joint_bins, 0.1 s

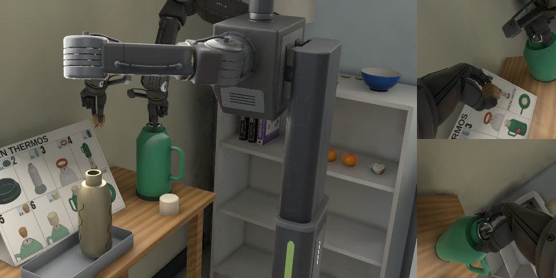R joints 112 3 -138 115 84 -76 168, 417 -97 242, -1 -1 -100, 46 -89 0, 47, tips 6 9 104, 22 68 105, 6 69 105, -8 36 47, -18 35 42. L joints 98 48 -111 116 69 -42 33, 494 97 313, 0 1 -100, -71 71 0, 29, tips 13 -17 104, 20 -59 105, 5 -59 105, -8 -36 47, -18 -35 43. Torso joints 847. Base. Camera -392 1389 828, 36 -87 -35, -92 -40 4

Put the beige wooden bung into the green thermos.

130 129 128 130 128 128 127 153 128 128 128 128 129 128 128 128 128 128 128 128 128 128 128 128 128 128 128 128 128 128 46 128 128 128 128 128 128 128 128 128 128 128 128 128 128 128 128 128 128 128
